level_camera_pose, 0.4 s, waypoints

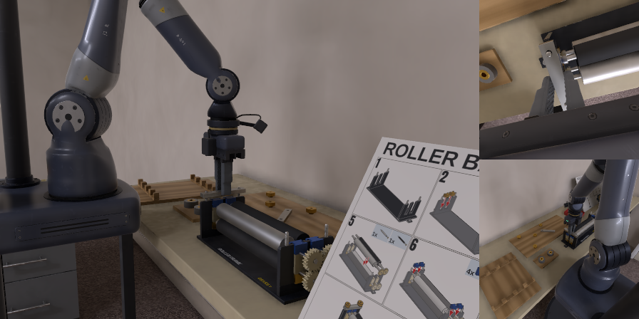R -35 225 928, 0 100 0, 49 0 -87, 17. Base. Camera 337, 0 17 99, 100 0 0
R491556482500600500549500413017 B500500500

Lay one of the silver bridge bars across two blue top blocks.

R491558482499600500550500413008
